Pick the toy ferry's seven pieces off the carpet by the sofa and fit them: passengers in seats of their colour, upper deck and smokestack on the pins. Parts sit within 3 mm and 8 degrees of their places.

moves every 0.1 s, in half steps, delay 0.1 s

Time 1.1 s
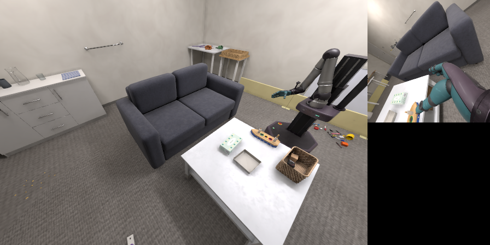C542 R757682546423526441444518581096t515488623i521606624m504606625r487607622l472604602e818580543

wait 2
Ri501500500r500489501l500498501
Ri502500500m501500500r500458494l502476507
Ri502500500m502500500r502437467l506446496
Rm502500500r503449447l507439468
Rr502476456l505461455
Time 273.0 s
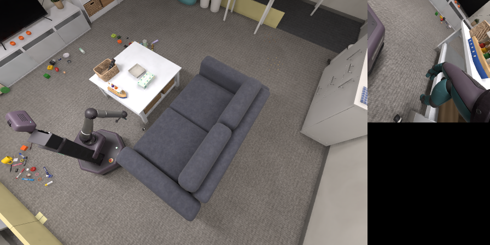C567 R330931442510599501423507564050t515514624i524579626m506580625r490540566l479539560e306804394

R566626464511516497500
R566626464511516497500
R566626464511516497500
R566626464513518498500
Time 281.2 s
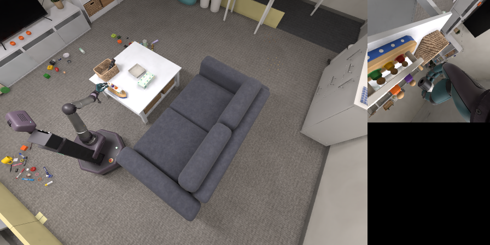C567 R286866517575498566437527573026t515526624i524566625m506567625r490543556l478541551e265795400

R500486561543482509500
R503504551539482510500
R503520537529486507500
R502534520
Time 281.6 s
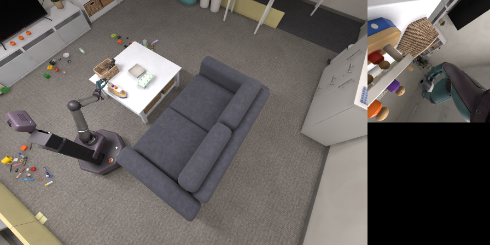C567 R285863529568483571428504569026t515526624i524566625m506567625r490543556l478541551e270803414

R502534507
hold
hold
hold
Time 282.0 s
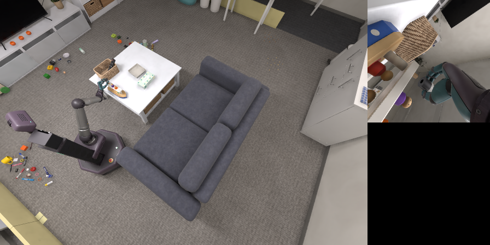C567 R285868531566480572426500568026t515526624i524566625m506567625r490543556l478541551e271806418

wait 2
R500500500
R499504502501500498500
R501506504
R501508504501500496500
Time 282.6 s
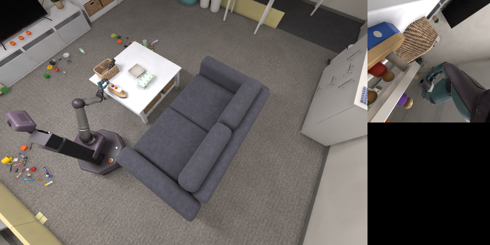C567 R285868531566479572426500568026t515526624i524566625m506567625r490543556l478541551e271807419

R501508503
R499508502
R500510500
R500510500
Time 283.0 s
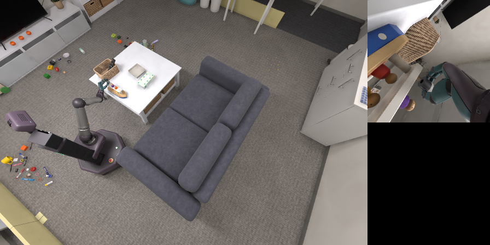C567 R285870532566478572426501568026t515526624i524566625m506567625r490543556l478541551e271808420

R501510498
R501510498
R501510498
R501510498
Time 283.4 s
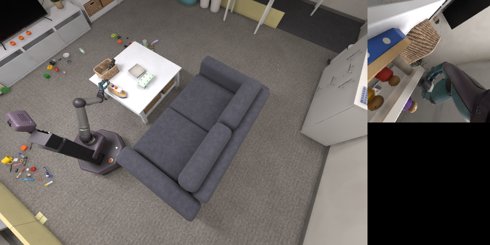C567 R285872532566478572426501568026t515526624i524566625m506567625r490543556l478541551e271809422

R500510500
R500510500
R501512498
R501512498
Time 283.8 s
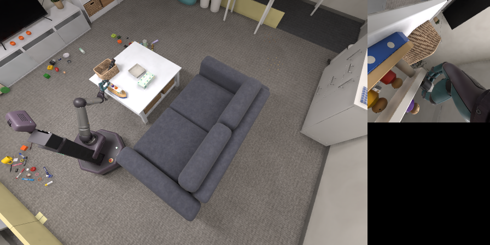C567 R285874532566478572426501568026t515526624i524566625m506567625r490543556l478541551e271811423

R501510498
R503510499
R503510499
R503510499
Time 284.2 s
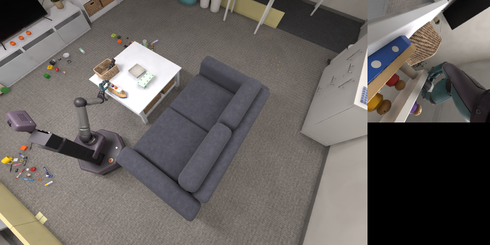C567 R285876532566478572426501567026t515526624i524566625m506567625r490543556l478541551e271811424

R501508498
hold
hold
hold
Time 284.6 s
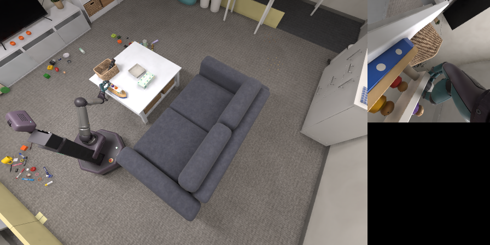C567 R285877532566478572426501567027t515525624i524567625m506568625r490543556l478541551e271812425

Rt501509498i499495499m500495498
Rt501500500i500499500m500499500
Rt500498500i500502500m500502500
Rt500496500i500504500m500504500
Ri500505500m500505500
hold
Ri500503500r500498503l500500503
Rr500499503l500499503
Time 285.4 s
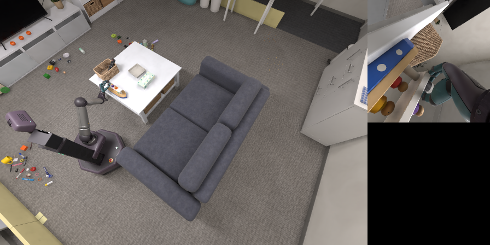C567 R285878532566478572426501568036t515521624i524572626m506572626r490543556l478541551e271812425

R495494494r500498507l501498506
R485488483r500499505l500499503
R467476464497500503500r500500504
R450460444491500508500r500500502l500500502e485448441
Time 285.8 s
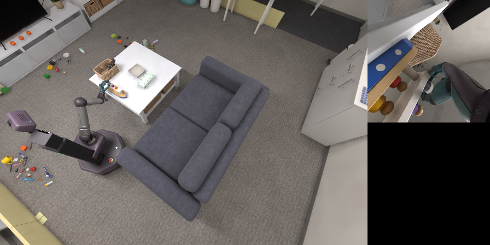C567 R284877531566478572426501568037t515521624i524573625m506573626r490541563l478540556e271812425

R439442433485500514500t500489501i500511500m500511500r500500502e482428410
R433432426476500522500
R433426426471500526500r500499501l501500502
R435424427468500530500
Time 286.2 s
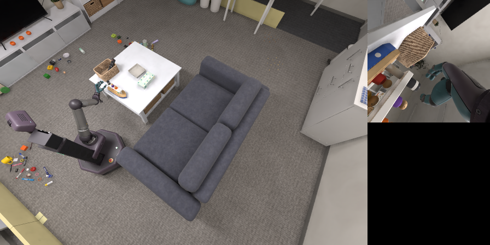C567 R275870522567488573426501567053t515513625i524581626m506581626r490541565l478540558e268802412

R438426430468500530500
R441430435470500528500
R454444448476500524500
R470466468
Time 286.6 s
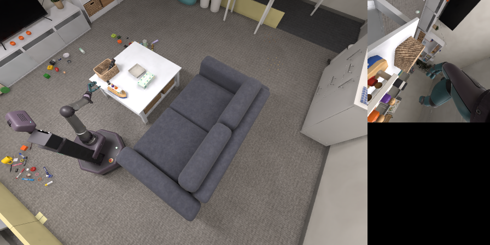C567 R264857509567514573426501567059t515510625i524584625m506584626r490540566l479540559e264790384

hold
R497496497497500503500
hold
R503496499
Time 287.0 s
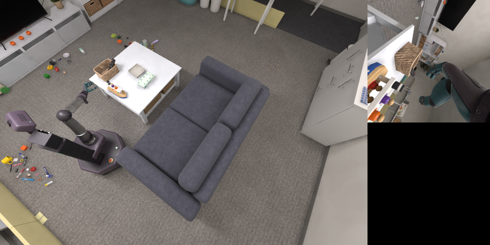C567 R261855506566521572426501567059t515510625i524584625m506584626r490540566l479540559e264789381

hold
hold
hold
hold
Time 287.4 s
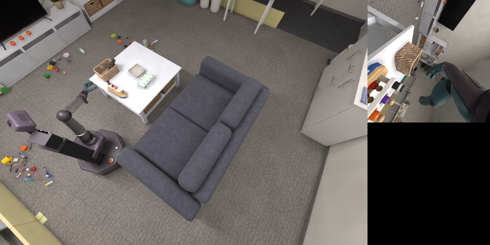C567 R261855506566521572426501567059t515510625i524584625m506584626r490540566l479540559e264789380

hold
hold
hold
hold
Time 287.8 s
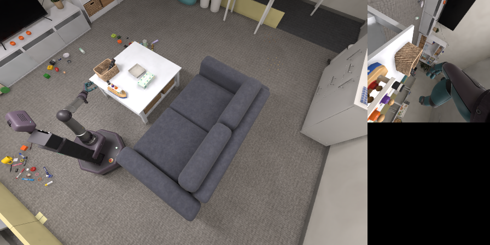C567 R261855506566521572426501567059t515510625i524584625m506584626r490540566l479540559e264789380

hold
hold
hold
hold
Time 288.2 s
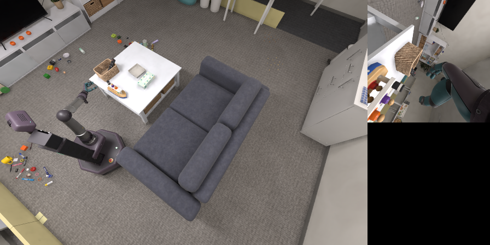C567 R261855506566521572426501567059t515510625i524584625m506584626r490540566l479540559e264789380

done
